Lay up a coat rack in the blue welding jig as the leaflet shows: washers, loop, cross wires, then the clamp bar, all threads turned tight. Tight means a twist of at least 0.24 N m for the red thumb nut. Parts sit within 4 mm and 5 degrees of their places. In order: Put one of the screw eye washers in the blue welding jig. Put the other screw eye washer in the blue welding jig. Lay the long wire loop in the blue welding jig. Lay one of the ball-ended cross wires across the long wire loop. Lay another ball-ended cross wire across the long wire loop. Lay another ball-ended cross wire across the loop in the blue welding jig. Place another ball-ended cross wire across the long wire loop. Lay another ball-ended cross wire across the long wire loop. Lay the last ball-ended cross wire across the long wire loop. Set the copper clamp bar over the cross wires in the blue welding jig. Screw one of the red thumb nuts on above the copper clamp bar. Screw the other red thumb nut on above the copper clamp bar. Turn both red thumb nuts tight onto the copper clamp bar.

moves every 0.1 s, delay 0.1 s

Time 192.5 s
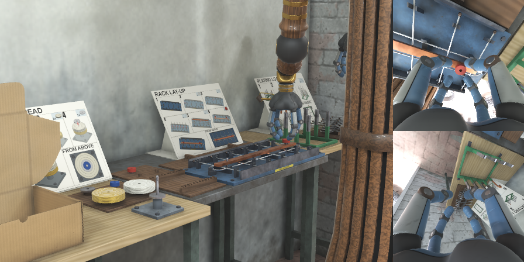C511 R661565861494595532471468590044t500468679i531500678m500531678r469500678e688535743 L589623826501600503458498591047t500534679i534500679m500467678r467500678e577532722

L463495479507469497500
L463496479507469497500
L464496479507470497500
L464495480507470498500
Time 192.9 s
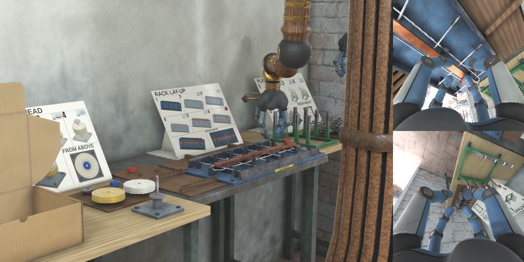C511 R661565860494595532471468590044t500468679i531500678m500531678r469500678e688535743 L574620818502599513423493564047t500534679i534500679m500467678r467500678e577535706

L464496479507469498500
L465496479507469497500
L464496479506470497500
L464497480506470497500
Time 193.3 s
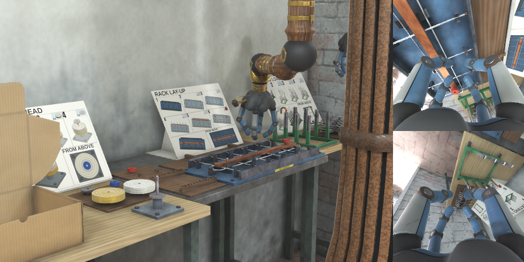C511 R661565860494595532471468590044t500468679i531500678m500531678r469500678e688535743 L558618810498597524402493521047t500534679i533500679m500467678r467500678e579535692

L464498480506470497500
L464497480506470496500
L464497480505469496500
L465498480505469496500
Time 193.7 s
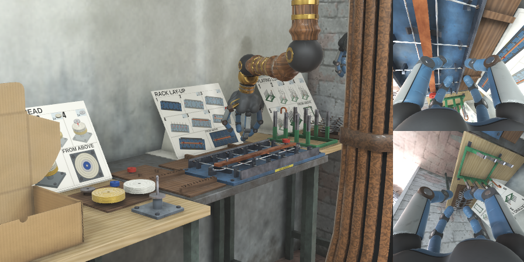C511 R661565860494595532471468590044t500468679i531500678m500531678r469500678e688535743 L541617802492595530403500475047t500534679i533500679m500467678r467500678e581535684

L465498480505470496500
L464498479504470495500
L464499480504470495500
L464499480504470495500
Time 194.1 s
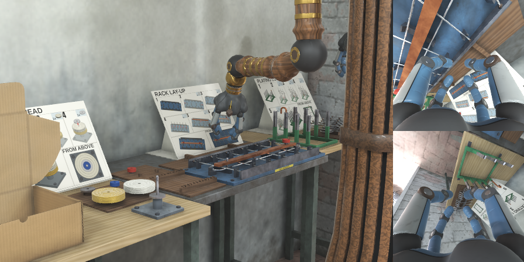C511 R661565860494595532471468590044t500468679i531500678m500531678r469500678e688535743 L525616794485594531425509434047t500534679i533500679m500467678r467500678e583535681

L464499480504470495500
L464500481504470494500
L464500481504469494500
L463500480504469495500
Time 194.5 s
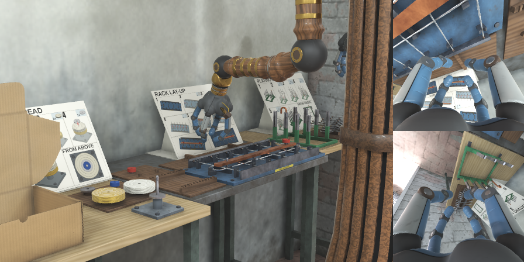C511 R661565860494595532471468590044t500468679i531500678m500531678r469500678e688535743 L509616786479594528464520409047t500534679i533500679m500467678r467500678e584535682

L463500480504470495500
L464500480504470494500
L464501481504470494500
L465501480504470495500
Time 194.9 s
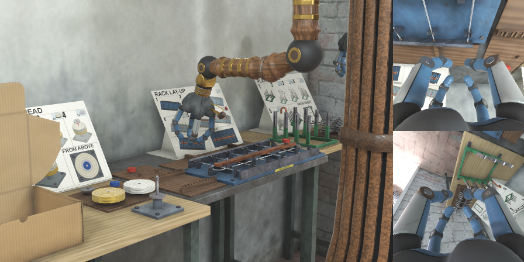C511 R661565860494595532471468590044t500468679i531500678m500531678r469500678e688535743 L492617778476594524511527404047t500534679i533500679m500467678r467500678e581535687

L464501481504470495500
L464501480503470494500
L464502481503470494500
L464502481504469494500
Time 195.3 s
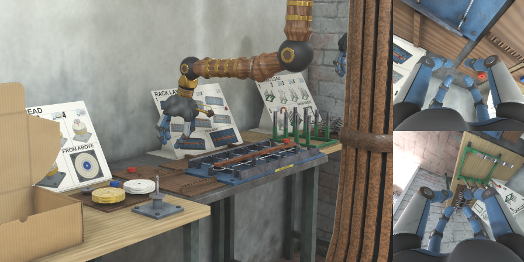C511 R661565860494595532471468590044t500468679i531500678m500531678r469500678e688535743 L476618770475595518555529422048t500534679i533500679m500467678r467500678e575535694

L464502481504469495500
L464502480503470495500
L464502480503470494500
L464502481503470494500
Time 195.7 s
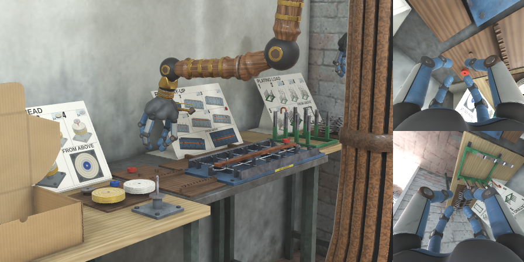C511 R661565860494595532471468590044t500468679i531500678m500531678r469500678e688535743 L460619762477597512587526457048t500534679i533500679m500467678r467500678e565534702

L467505482503472495500
L471509484503475496500
L481512489502484497500
L492512495501493499500
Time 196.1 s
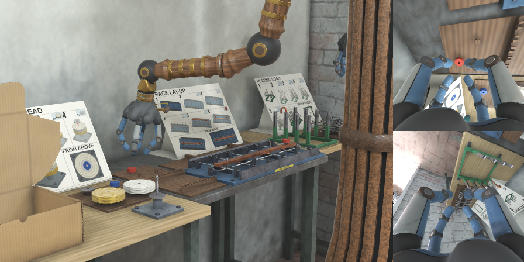C511 R661565860494595532471468590044t500468679i531500678m500531678r469500678e688535743 L445623754482598508598518499048t500534679i533500679m500467678r467500678e552531710

L500507498
hold
hold
L501499500
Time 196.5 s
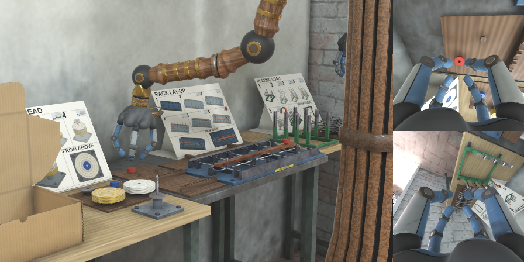C511 R661564860494595532471468590044t500468679i531500678m500531678r469500678e688535743 L442626753483598508598517505047t500534679i533500679m500467678r467500678e549530711

Lt500498500i498500499m500501500r501500500
L500502500499500499500t500496499i494500498m500504499r504500499
L500505501498500497500t500499500i498500499m500500501r501500500
L498510502497500493500t500496498i494500498m500505498r505500498
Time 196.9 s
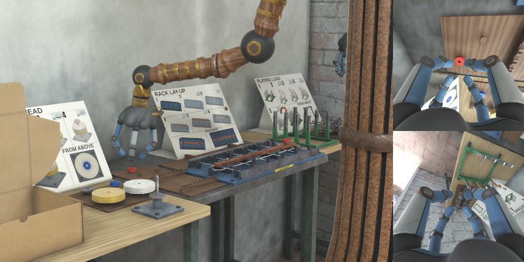C511 R661565860494595532471468590044t500468679i531500678m500531678r469500678e688535743 L442627753483598507598517505045t500532679i532500679m500468678r468500678e548530712

L496514503496500490500t500501501i502500501m500499501r499500501
L496515503496500491500
L498514502497500493500t500502501
L500512501498500495500
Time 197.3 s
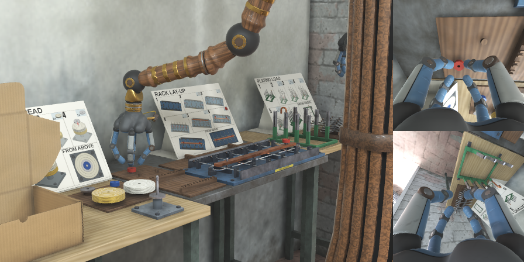C511 R661565860494595532471468590044t500468679i531500678m500531678r469500678e688535743 L441633754495600502600505504043t500532679i530500678m500469678r469500678e536524719

L501510500
L502508499
L502507499500500500500
L501503500
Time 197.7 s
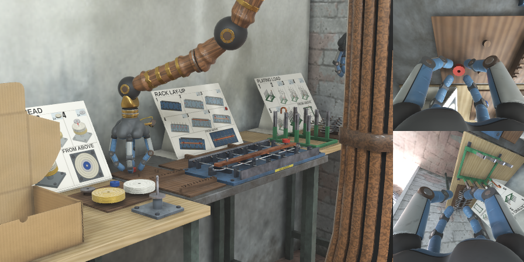C511 R661564860494595532471468590044t500468679i531500678m500531678r469500678e688535743 L441639754500600500600500504044t500532679i532500679m500468679r468500679e528519722

hold
hold
hold
Lt500498500i498500500m500502500r502500500
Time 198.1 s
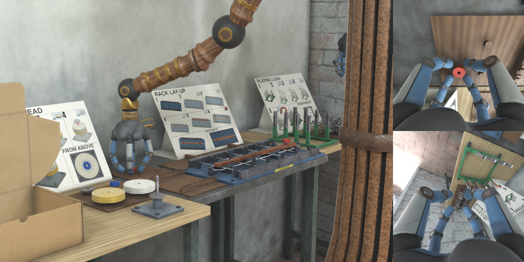C511 R661565860494595532471468590044t500468679i531500678m500531678r469500678e688535743 L441640754500600500600500504044t500532679i532500679m500468679r468500679e527519722

Lt500492500i492500500m500508500r508500500
Lt500498499i497500499m500503499r504500499
Lt500489495i483500492m500516492r517500492
Lt500497500i496500500m500503500r503500500
Lt500498502i502500502r499500502
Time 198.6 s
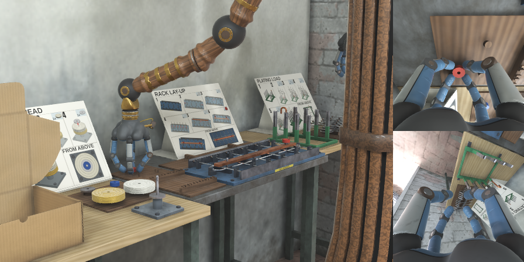C511 R661564860494595532471468590044t500468679i531500678m500531678r469500678e688535743 L441640754500600500600500504032t500526677i525500677m500475677r476500677e527519722

Lt500498499i493500497m500504498r507501497
Lt500486491i477500485m500521487r524501485
R501500499 Lt500480486i468500478m500530479r532500478
R498503497500499500500 L501493499
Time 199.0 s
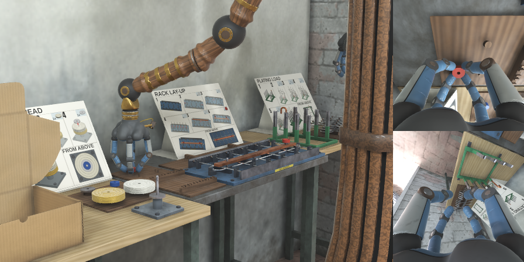C511 R661565860494595532471468590044t500468679i531500678m500531678r469500678e688535743 L441640754500600500600500504025t500523677i522500677m500478676r478500677e527519722

R493506494500497500500 L501487499t500481488
R485513488499495500500 L502475500500499500500m499528481r530501480
R477520483498493500500 L504465500501498500500t500479486i466499476m498531478r533501477
R472524480498492500500 L513463500502494502500
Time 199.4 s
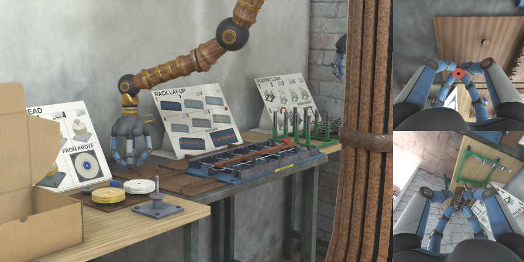C511 R657568858493595531467469589044t500468679i531500678m500531678r469500678e688535741 L441634754500600500600500504023t500522676i522501676m501479675r479499676e531521721

R469525478498491500500 L524466500503489503500m498531479
R468527477498490500500 L532476500504486504500
R467527478498489499500 L535486501505484505500
R467527479497490499500 L537493501505482504500
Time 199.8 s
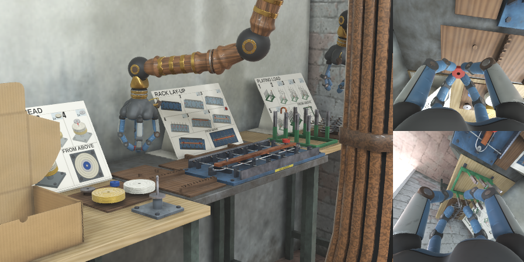C511 R642579849490596527455472585044t500468679i531500678m500531678r469500678e690534736 L449620755494600504598505519023t500522676i522501676m501479675r479499676e548529714

R466527479496490499500 L537495502505482504500
R465527480496489499500 L537497502505482503500
R465527482496489498500 L538497501505481502500
R465526483496489497500 L538497501505481501500
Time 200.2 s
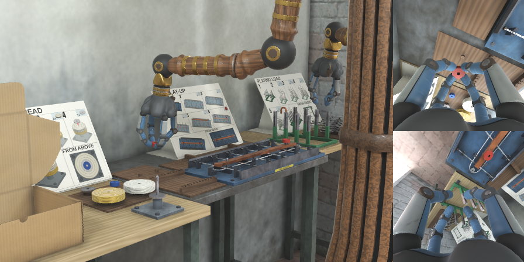C511 R627592840489597520442477578044t500468679i531500678m500531678r469500678e690534738 L465618755486599508589509545023t500522676i522501676m501479675r479499676e566534701

R465525483496489497500 L539498501505481500500
R464525485495489497500 L539499501504482499500t500480487i466498476r533502477
R464525487494489496500 L538500501504482498500
R463524488494489495500 L538501502503482496500
